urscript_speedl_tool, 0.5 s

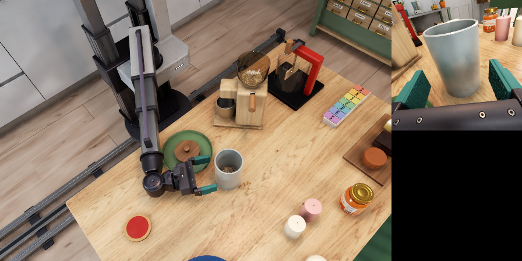R -24 882 417, 98 0 19, 19 0 -98, 94. Camera 954, -7 83 55, 100 8 0

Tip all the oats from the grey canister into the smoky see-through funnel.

speedl(in_tool([0.000, 0.000, 0.090, 0.00, 0.00, 0.00]), a=5)
rq_move(1)
